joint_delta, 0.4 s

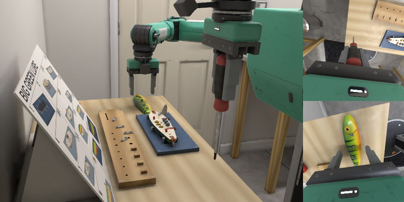R joints 84 64 -83 121 -92 93 -32, 488 -304 41, 0 0 -100, -100 0 0, 68. L joints 124 58 -102 115 113 -98 57, 486 277 230, -1 0 -100, 0 -100 0, 29. Torso joints 572. Base. Camera 747 725 387, -26 -90 -34, -96 27 3

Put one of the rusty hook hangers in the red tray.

R620501357500527443500500 L500500500500500500500490 B500500500
